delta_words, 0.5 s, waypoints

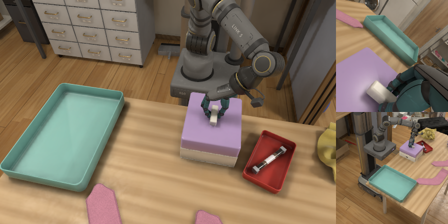R 134 571 489, -3 100 -9, -97 0 24, 15, tips 12 24 105, 18 52 105, 4 52 105. Base. Camera 689, -1 75 66, 100 1 0

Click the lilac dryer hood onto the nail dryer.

R down 15 away 1 tipaway 0 close 15t502520493i500491497m500493498 B500500500
